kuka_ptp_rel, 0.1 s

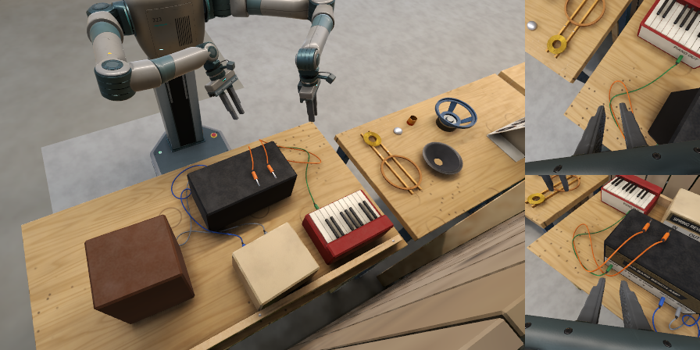R joints 99 9 -97 123 -121 79 91, 532 116 254, 51 27 -82, 47 -88 0, 28. L joints 103 52 -101 99 -99 89 89, 668 392 265, 20 20 -96, 68 -73 -1, 28. Torso joints 803. Base. Camera 1328 -249 1168, -45 30 -84, 45 89 8

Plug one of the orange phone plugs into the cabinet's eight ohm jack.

R: PTP_REL {A1 -0.09, A2 0.13, A3 -0.05, A4 -1.30, A5 0.25, A6 0.14, A7 -0.04}
L: PTP_REL {A1 -0.06, A2 -0.54, A3 -0.06, A4 0.50, A5 -0.87, A6 -0.50, A7 -0.85}
